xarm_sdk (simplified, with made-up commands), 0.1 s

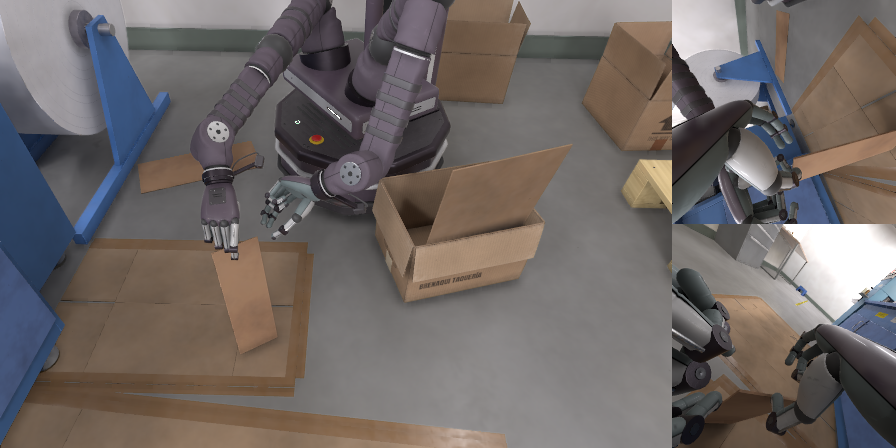R 649 443 348, 11 25 -96, 36 89 27, 27, tips 15 11 122, 15 72 122, 6 35 80, -9 32 71, -22 32 63. L 555 431 361, 80 0 -60, 12 98 17, 38, tips 15 -16 139, 24 -70 140, 6 -70 140, -9 -32 70, -22 -32 63. Camera 822 1099 1081, -39 -59 -71, -84 55 0
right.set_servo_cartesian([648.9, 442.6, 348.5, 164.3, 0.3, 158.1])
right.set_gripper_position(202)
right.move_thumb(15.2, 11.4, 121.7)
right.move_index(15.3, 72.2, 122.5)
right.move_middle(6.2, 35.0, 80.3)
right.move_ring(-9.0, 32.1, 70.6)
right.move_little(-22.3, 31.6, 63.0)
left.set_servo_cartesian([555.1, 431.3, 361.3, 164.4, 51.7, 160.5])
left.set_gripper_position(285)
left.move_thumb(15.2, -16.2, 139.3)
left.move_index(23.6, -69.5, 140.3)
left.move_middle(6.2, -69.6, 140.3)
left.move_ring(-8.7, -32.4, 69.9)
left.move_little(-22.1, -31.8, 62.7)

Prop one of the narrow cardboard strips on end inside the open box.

right.set_servo_cartesian([649.7, 442.2, 341.7, 164.2, 0.2, 158.0])
right.set_gripper_position(212)
right.move_thumb(16.3, 10.2, 121.7)
right.move_index(15.1, 71.5, 122.3)
right.move_middle(6.2, 35.0, 80.4)
right.move_ring(-9.0, 32.3, 70.1)
right.move_little(-22.2, 31.8, 62.5)
left.set_servo_cartesian([581.8, 427.2, 342.2, 165.2, 51.6, 163.9])
left.set_gripper_position(213)
left.move_thumb(15.3, -24.4, 138.2)
left.move_index(23.0, -64.6, 139.3)
left.move_middle(6.2, -64.6, 139.1)
left.move_ring(-8.8, -32.4, 68.6)
left.move_little(-22.1, -31.8, 61.0)
